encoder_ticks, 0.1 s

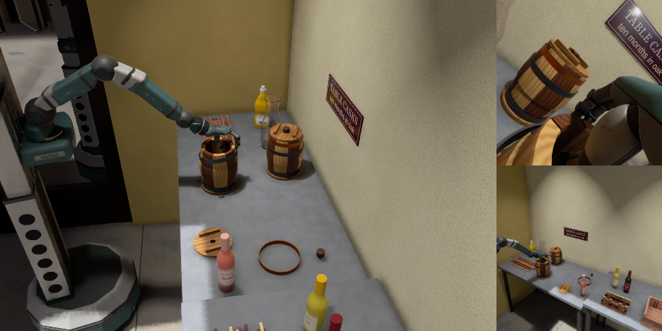R joints 19 52 83 -14 0, 779 -230 185, 37 -13 -92, 87 -30 39, 40, tips 15 19 124, 24 74 125, 6 74 125. Torso joints 733. Base. Camera 306 -1668 1169, 29 76 -58, 93 -36 1
2263,2636,2989,1886,2049,40,15,19,124,24,74,125,6,74,125,733,0,0,2048

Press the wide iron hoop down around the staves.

2266,2658,2981,1871,2047,40,15,20,124,24,74,125,6,75,125,733,0,0,2048
